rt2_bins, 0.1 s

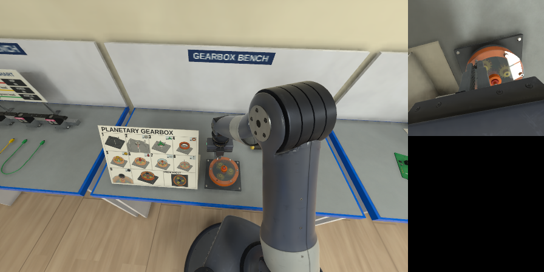R 369 320 94, 0 0 -100, 49 -87 0, 8. Base. Camera 6 192 751, 53 30 -80, 49 -87 0

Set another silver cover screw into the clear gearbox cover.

0 128 128 126 128 128 128 255 128 128 128
